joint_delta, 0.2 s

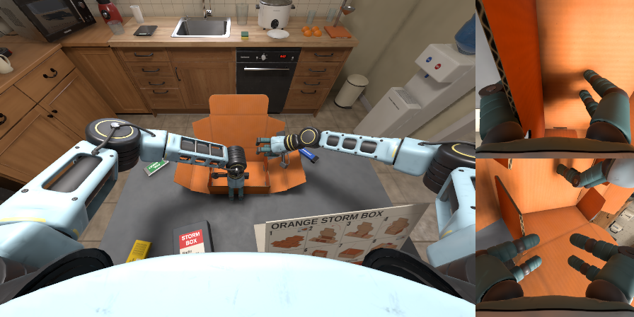R joints 74 50 -105 93 119 -24 -84, 515 -92 112, 26 70 -67, -26 72 65, 37, tips 19 -26 111, 19 27 111, -19 27 111, -19 -27 112. L joints 76 12 -115 89 -104 62 84, 385 6 17, -1 0 -100, 100 1 -1, 83, tips 18 50 131, 19 -49 131, -19 -48 132, -19 50 131. Torso joints 835. Base. Head 0 57. Camera 118 -1 662, 54 0 -84, 0 -100 0

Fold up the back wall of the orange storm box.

R498501489503532430548501t500499501i500501500m500500500r500499500 L485495504467528498460499t500499501i500501500m500500500r500500501 B500500500
